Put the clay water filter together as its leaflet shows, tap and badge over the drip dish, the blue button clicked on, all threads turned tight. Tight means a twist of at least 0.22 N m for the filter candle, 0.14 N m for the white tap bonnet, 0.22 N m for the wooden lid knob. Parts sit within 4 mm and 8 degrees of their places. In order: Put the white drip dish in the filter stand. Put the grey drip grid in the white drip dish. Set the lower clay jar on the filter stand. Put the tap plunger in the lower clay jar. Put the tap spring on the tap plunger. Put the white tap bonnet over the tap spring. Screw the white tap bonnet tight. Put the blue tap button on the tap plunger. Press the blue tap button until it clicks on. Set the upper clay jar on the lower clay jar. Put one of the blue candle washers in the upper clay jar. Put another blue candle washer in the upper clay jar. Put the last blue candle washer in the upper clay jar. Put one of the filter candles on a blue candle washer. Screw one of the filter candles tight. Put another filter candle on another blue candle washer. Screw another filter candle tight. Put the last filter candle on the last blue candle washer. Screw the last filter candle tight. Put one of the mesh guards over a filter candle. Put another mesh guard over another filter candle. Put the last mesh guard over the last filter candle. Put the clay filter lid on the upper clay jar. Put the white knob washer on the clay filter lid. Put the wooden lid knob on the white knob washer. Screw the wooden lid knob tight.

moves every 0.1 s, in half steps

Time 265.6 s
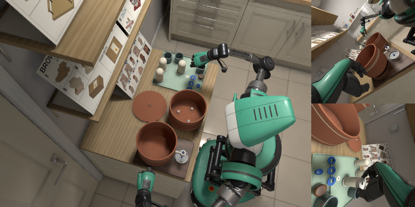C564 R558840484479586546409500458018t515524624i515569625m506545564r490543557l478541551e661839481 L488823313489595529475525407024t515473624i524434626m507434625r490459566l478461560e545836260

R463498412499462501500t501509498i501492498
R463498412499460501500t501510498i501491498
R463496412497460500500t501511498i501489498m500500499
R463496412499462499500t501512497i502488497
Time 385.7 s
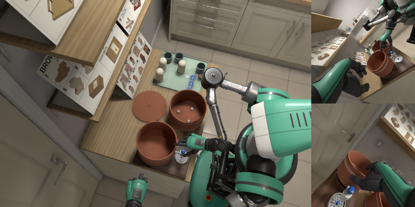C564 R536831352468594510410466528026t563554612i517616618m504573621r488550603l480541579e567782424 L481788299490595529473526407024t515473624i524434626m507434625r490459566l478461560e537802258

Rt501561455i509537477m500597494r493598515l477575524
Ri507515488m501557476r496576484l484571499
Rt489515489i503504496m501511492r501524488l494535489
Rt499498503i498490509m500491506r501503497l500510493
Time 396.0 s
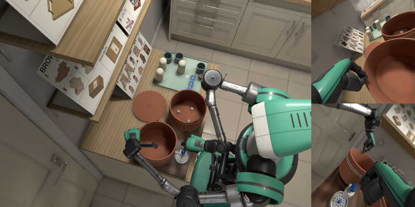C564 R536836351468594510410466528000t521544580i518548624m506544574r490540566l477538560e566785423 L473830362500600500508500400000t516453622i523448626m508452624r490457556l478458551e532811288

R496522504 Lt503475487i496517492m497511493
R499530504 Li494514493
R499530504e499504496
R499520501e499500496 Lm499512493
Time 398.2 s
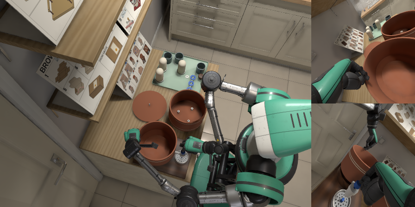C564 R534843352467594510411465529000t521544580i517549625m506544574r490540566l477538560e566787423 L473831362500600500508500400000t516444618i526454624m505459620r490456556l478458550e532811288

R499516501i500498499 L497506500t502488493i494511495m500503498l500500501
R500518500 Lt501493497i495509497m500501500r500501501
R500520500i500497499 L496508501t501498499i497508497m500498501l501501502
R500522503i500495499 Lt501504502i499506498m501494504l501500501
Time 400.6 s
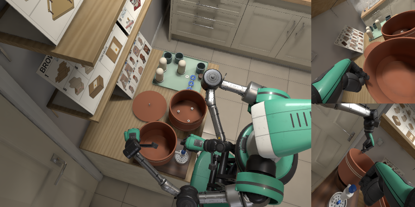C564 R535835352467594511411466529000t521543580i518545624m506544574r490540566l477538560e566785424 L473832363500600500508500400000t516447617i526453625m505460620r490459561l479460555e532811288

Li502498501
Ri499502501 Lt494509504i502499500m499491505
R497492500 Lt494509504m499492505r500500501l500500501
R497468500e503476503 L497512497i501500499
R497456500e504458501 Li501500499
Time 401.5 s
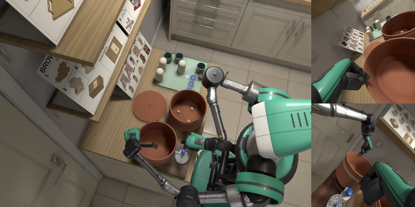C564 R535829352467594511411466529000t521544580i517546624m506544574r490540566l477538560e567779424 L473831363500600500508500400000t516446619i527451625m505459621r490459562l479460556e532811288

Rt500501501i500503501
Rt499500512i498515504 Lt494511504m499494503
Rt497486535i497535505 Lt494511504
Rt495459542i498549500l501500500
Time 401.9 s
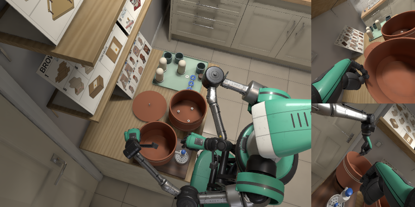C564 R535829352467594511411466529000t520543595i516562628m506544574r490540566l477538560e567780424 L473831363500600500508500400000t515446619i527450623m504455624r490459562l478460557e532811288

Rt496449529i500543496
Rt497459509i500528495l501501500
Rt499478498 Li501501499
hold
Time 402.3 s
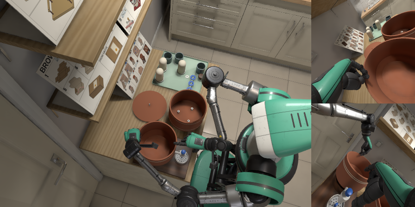C564 R535829352467594511411466529067t515492624i515604624m506544574r490540566l478539560e567780424 L473831363500600500508500400000t515446619i527450623m504455624r490459562l478460557e532811288

hold
L496512499t495510504i500501500m500497501
Lt496509504i499502500m501497501
Lt497509504
Lt497508504i498503501m501497501
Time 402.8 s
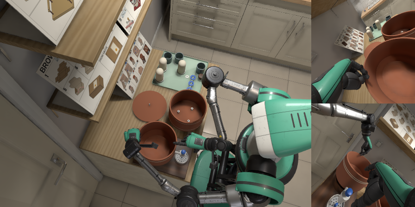C564 R535829352467594511411466529072t515488623i515606624m506544574r490540566l478539560e567780424 L473831363500600500508500400000t516445619i527451623m505454623r490459562l478460557e532811288

L499510499t497508503i498503500
R499504499506494497500 Lt498508503
R499508499514486494500 Li497504499
R499512496524478493500 Lt498507503
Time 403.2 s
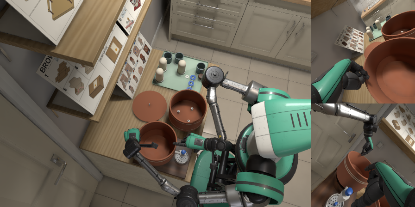C564 R535830352468594513409466523072t515488623i515606624m506544574r490540566l478539560e567779424 L473831363500600500508500400000t516446619i526451625m505454623r490459562l478460557e532811288

R499514496527474493500 Lm501498501
R499516496528474491500 Lt499507503
R497516497527474490500 Li497504498
R499516496527474490500 Lt499506503i496505498
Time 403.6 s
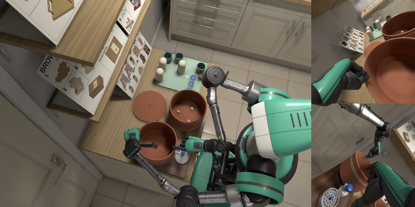C564 R535833352470592526405469500072t515488623i515606624m506544574r490540566l478539560e567776422 L473831363500600500508500400000t517446619i526451625m506454623r490459562l478460557e532811288

R500514497525474491500e501476490
R500516497527474493500e500476489
R499516496527474493500
R500516494527474490500
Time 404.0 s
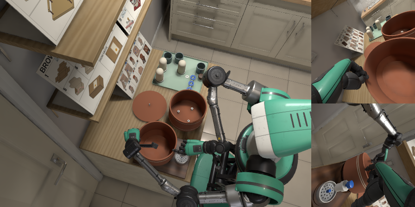C564 R535836351468587538406476477072t515488623i512607623m506544574r490540566l478539560e567772420 L473831363500600500508500400000t516446619i525449626m505454623r490459562l478460557e532811288

R500520494527474490500i504499501
R500524494527472487500
R501528493528472486500i508494503
R501532493528472483500t500511502i506489505
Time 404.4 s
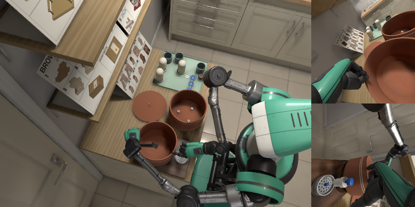C564 R535836351463580548411484458076t515488623i509614619m506544574r490540566l478539560e567769418 L473831363499600500508500400000t516446619i525450626m505454623r490459562l478460557e532811288

R501536493530472482500t500517502i506481507
R494518497524478487500t500516501i500484502
R499508499513488493500t500512500i500487500
R500502500504496496500t500511500i500490500
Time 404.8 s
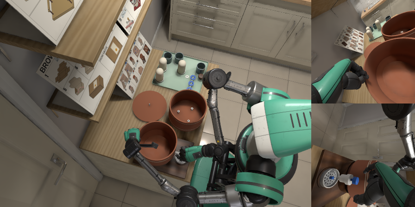C564 R535841351462574555418499443046t515506624i515591625m506544574r490540566l478539560e566768416 L473831363500600500508500400000t516445619i525449626m506454623r490459562l478460557e532811288

R500502500t500514500i500489500
Rt500513500i500488500
Rt500509500i500489500
Rt500501500i500495500
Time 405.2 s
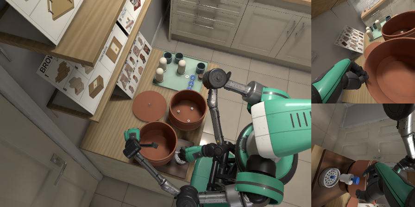C564 R535841351462575555418500443025t515520625i515577625m506544574r490540566l478539560e566768416 L473831363500600500508500400000t516445619i525449626m506454623r490459562l478460557e532811288

Rt500501500i500495500
hold
Rt500507499i500492499m500500498r500500498l501500498
Rt500501500i500499500m500500501r501500500l501500500
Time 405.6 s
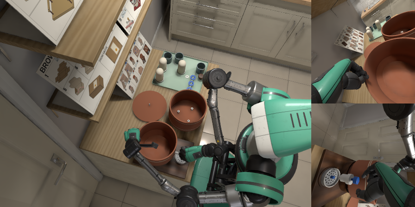C564 R535841351462575555418500443020t515522624i516571625m506543574r490540566l478539560e566768416 L473831363500600500508500400000t516445619i525449626m506454623r490459562l478460557e532811288

R497504497t500507499i500493499m500500499r500500499l500500499
R497516492t500498500i500502500m500500501r500500501l500500501
R499522490e493508482
R499522493e494506486
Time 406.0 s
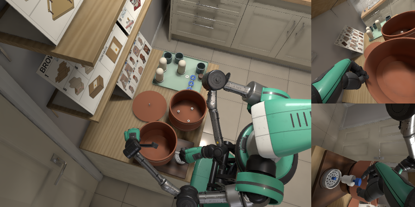C564 R535843350462575555418500443016t515525624i516569625m506543574r490540565l479539559e565770414 L473831363500600500508500400000t516445619i525449626m506454623r490459562l478460557e532811288

R497514497
hold
hold
R499500499t500502500i500499500
R499502499t500504500i500496500
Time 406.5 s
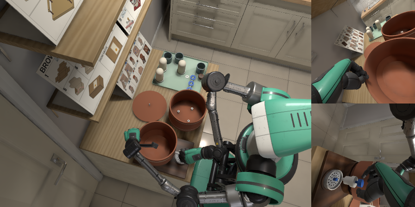C564 R535846349462575555418500443020t515523624i516572625m506543574r490540566l479539560e565770413 L473831363500600500508500400000t516445619i525449626m506454623r490459562l478460557e532811288

Rt500504500
Rt500504500i500496500
Rt500503500i500496500
Rt499503500i499496500
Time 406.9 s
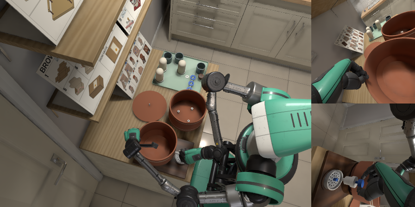C564 R535846349462575555418500443012t515528624i516567625m506543574r490540566l479539560e565770413 L473831363500600500508500400000t516445619i525449626m506454623r490459562l478460557e532811288

Rt500503500i500496500
Rt500504500i500496500
Rt500501500i500499500
Rt500505498i500494498m500500499r500500499l500500499
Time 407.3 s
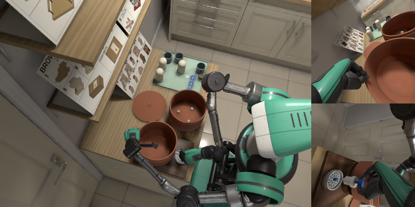C564 R535846349462575555418500443010t515529624i515565626m506543574r490540566l479539560e565770413 L473831363500600500508500400000t516445619i525449626m506454623r490459562l478460557e532811288

Rt501507498i501492498m500500497r500500497l501500497
Rt501508498i501491498
Rt501508498m500500497r500500497l501501497
Rt501509498m500500497r500500497l501500497
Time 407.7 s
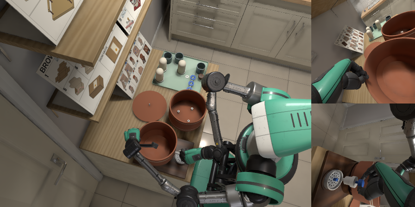C564 R535846349462575555418500443008t515530624i515563625m506543571r490540563l479540557e565770413 L473831363500600500508500400000t516445619i525449626m506454623r490459562l478460557e532811288

Rm500500497
Ri501491497m500500497r500500497l500500498
Rt501509498m500500497l500500498
Rt501510497m500500497r500501497l500500498
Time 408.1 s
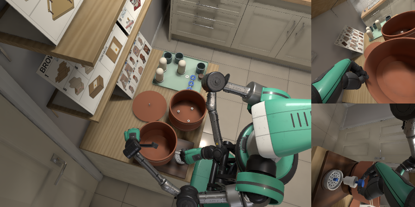C564 R535846349462575555418500443008t515530624i515563625m506544567r490540559l479540554e565770413 L473831363500600500508500400000t516445619i525449626m506454623r490459562l478460557e532811288

R499498501m500500497l500501498
Rm500500497r500501498
R499496499m500501498l500501499
hold
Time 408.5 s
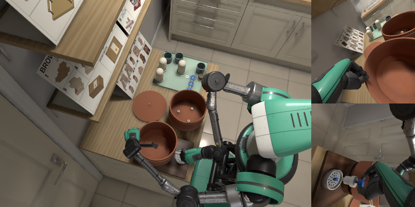C564 R535846349462575555418500443008t515531624i515563625m507544564r490541557l479541552e565770413 L473831363500600500508500400000t516445619i525449626m506454623r490459562l478460557e532811288

R499498499m500501499r499501499l500501499
R499498501
hold
R497498500
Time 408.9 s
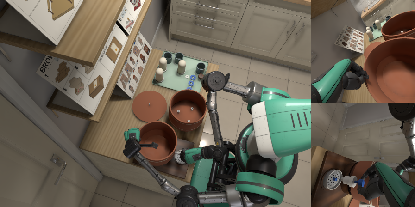C564 R535845349462575555418500443008t515531624i515563625m507545563r490542556l478542551e565770413 L473831363500600500508500400000t516445619i525449626m506454623r490459562l478460557e532811288

hold
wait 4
R500496500t500511497i502488496r500501500
R499492499t501516495i503483494
R499486499t501517495
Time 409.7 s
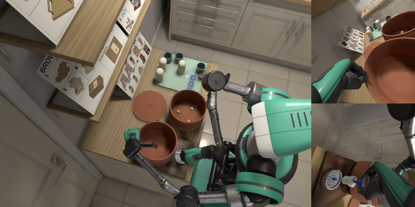C564 R535844349462575555418500443008t515531624i515563625m507545563r490542556l478542551e565769413 L473831363500600500508500400000t516445619i525449626m506454623r490459562l478460557e532811288

R497484500
R499484501t501514496i502487496r500501499
R497484500t502512497i502488497
R497488500i502488496
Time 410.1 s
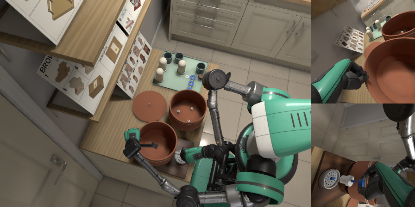C564 R535841349462575555418500443008t514531624i516563625m507545563r490543556l478542551e566768414 L473831363500600500508500400000t516445619i525449626m506454623r490459562l478460557e532811288

R499494499
R499500499
R499506499
R497510500
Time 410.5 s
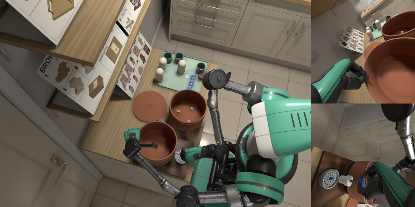C564 R535840349462575555418500443008t515530624i516562625m507545563r490543556l478542551e566768415 L473831363500600500508500400000t516445619i525449626m506454623r490459562l478460557e532811288

R499510501
R499508501
R499506499
R499504499
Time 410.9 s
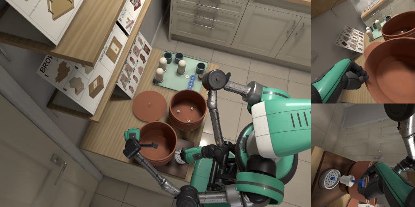C564 R535842349462575555418500443008t515530624i516562625m507545563r490543556l478542551e566769414 L473831363500600500508500400000t516445619i525449626m506454623r490459562l478460557e532811288

hold
hold
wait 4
R497502500
R497504500
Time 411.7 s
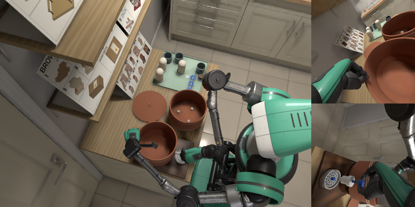C564 R535843349462575555418500443008t515530624i516562625m507545563r490543556l478542551e566769414 L473831363500600500508500400000t516445619i525449626m506454623r490459562l478460557e532811288

R499506499
hold
R500504500
R499504501
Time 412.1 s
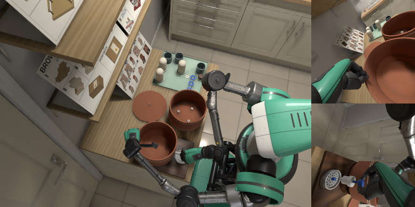C564 R535843349462575555418500443008t515530624i516562625m507545563r490543556l478542551e565769414 L473831363500600500508500400000t516445619i525449626m506454623r490459562l478460557e532811288

R499504501
R497504500
R499504499
R499506499
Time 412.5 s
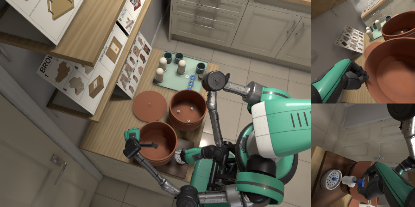C564 R535844349462575555418500443008t515530624i516562625m507545563r490543556l478542551e565770414 L473831363500600500508500400000t516445619i525449626m506454623r490459562l478460557e532811288

hold
R497506500
R497506500
R500506500
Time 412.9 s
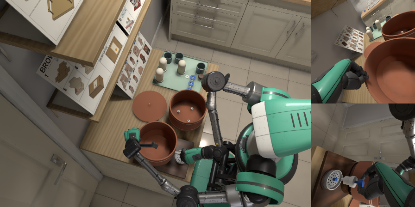C564 R535845349462575555418500443008t515530624i516562625m507545563r490543556l478542551e565771413 L473831363500600500508500400000t516445619i525449626m506454623r490459562l478460557e532811288

R500504500e500496494
R499504499t503513496i501489497
R497504500
hold
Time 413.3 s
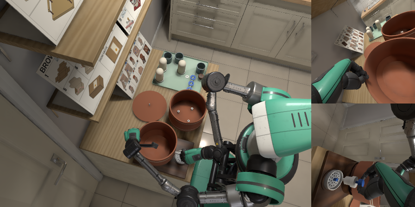C564 R535846349462575555418500443008t516531624i515563625m507545563r490543556l478542551e565770413 L473831363500600500508500400000t516445619i525449626m506454623r490459562l478460557e532810288

R499504501 L497512497
hold
R499504499t501512497i502487496
R497500500t501515496i503484495
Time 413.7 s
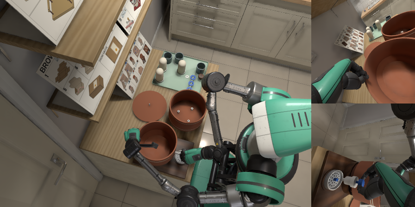C564 R535846349462575555418500443008t516531624i515563625m507545563r490543556l478542551e565770413 L473831363500600500508500400000t516445619i525449626m506454623r490459562l478460557e532810288

hold
hold
hold
hold
hold
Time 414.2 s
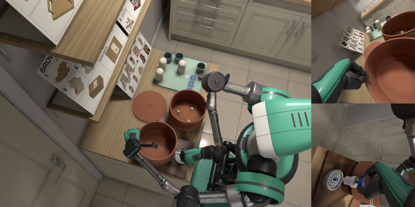C564 R535846349462575555418500443008t516531624i516563625m507545563r490543556l478542551e565770413 L473831363500600500508500400000t516445619i525449626m506454623r490459562l478460557e532810288

Rt501512496i501487496
R499504499
hold
R499504501
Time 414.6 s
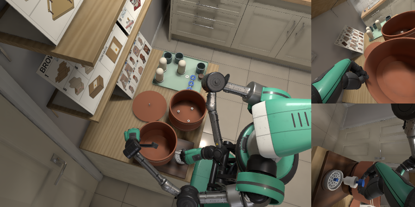C564 R535846349462575555418500443008t515531624i515563625m507545563r490543556l478542551e565770413 L473831363500600500508500400000t516445619i525449626m506454623r490459562l478460557e532810288

R499506501t502515496i503484495
R499508501t502518494i503482493 L497510497
Rt503521493i504479492
R497508500501498499500t504523492i504476491 L497512497
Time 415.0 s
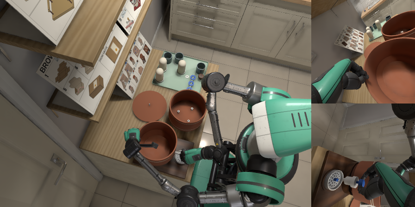C564 R535847349462575555418500443007t514531624i516563625m507545563r490543556l478542551e565771413 L473831363500600500508500400000t516445619i525449626m506454623r490459562l478460557e532810288

R497510500t505526490i505474489
R499510501t505527489i505473489
R499512501 L497510497
R499512501
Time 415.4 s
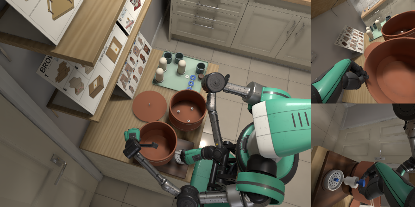C564 R535847349461574555418500443007t513532623i515563625m507545563r490543556l478542551e565771413 L473831363500600500508500400000t516445619i525449626m506454623r490459562l478460557e532810288

R499512501 L497512497
R499512501
R499514501
R497514503
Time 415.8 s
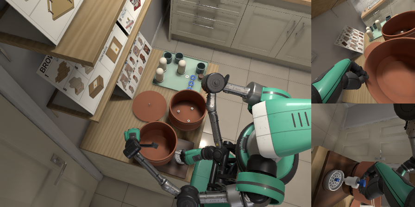C564 R535848349461574555418500443006t511532623i515563625m507545563r490543556l478542551e565771412 L473831363500600500508500400000t516445619i525449626m506454623r490459562l478460557e532811288

Rt509526490i505472488
hold
L497510497
Rt503523491i503480491
Rt501516495i501487495
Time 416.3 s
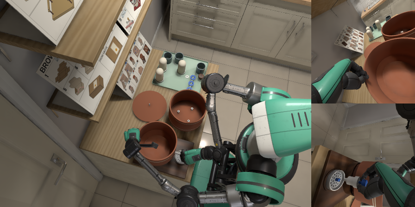C564 R535849349462574555418500442004t517533623i517559624m507545563r490543556l478542551e565772412 L473831363500600500508500400000t516445619i525449626m506454623r490459562l478460557e532810288

Rt501511497i500491497m500500499
R499500499t500510497i500492497
hold
R497496500t501512496
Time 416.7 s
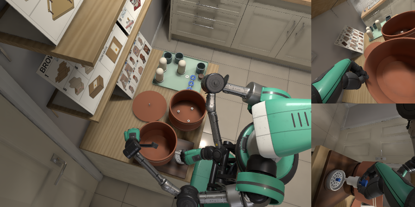C564 R535849349462574555418501442005t516533624i516560624m507545562r490543556l478542551e564772412 L473831363500600500508500400000t516445619i525449626m506454623r490459562l478460557e532810288

Rt502514495i502488496m500500501
R497494500t502517494i502485495
R499500499t502521492i503481492
hold
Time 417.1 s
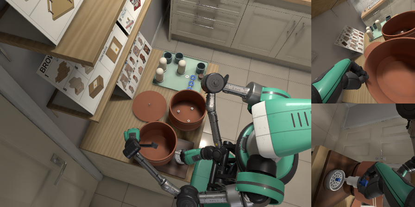C564 R535849349462574555418501442004t517534623i516560624m507545563r490543556l478542551e565772412 L473831363500600500508500400000t516445619i525449626m506454623r490459562l478460557e532810288

Ri504480492
hold
hold
R501502499
Rt499512496i500489496
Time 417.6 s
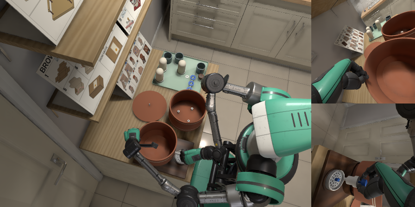C564 R535849349461574555418500443004t518534623i518560624m507545563r490543556l478542551e564772412 L473831363500600500508500400000t516445619i525449626m506454623r490459562l478460557e532810288

R501502499499498499500t500501500i500499500 L497506497
Rt500499500i500501500 L497502497
Rt500499500i501502500 L497496497
R500500497t500499499i501503500 L499486496500500500500
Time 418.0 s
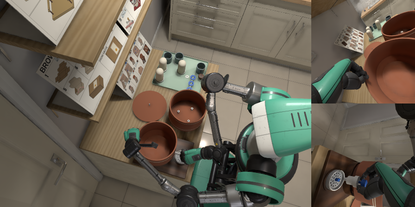C564 R535849350461575554418500442007t518531624i518560624m507545563r490543556l478542551e565772413 L473831363500600500508500400000t516446620i525450625m506454623r490459562l478460557e532810288

Rt500498499i500503500 L500474497t500505502i498504498m500498500
Rt498491500i499512501m500499504r500499502l500499501 L500464500t500504501m500499500l501500499
R501498499t497485500i498519501m500498507r500498506l501498505 L500458500t500503501i498505498r500500499
R500498500500502500500t497489501i497520501m500498507r500499504l500499504 L500458500t500502501
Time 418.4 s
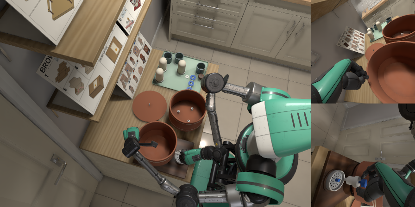C564 R535849349461575554419500442020t517523624i517571625m507544566r490542558l478541553e565772413 L473824362500600500508500400000t516446619i525450625m505454622r490459562l479460556e531807289

Ri498507501m500500506r500497504l500499503 L501460501t500501501i497506498m501500500l500500499
Ri499498500m500501505r500498504l501498503 L501468501t500500501r500500499
L500476500t499506503i498503499m501497502r500500497l500500498
Rl501499503 L500486500t498510503i499502500m500495503
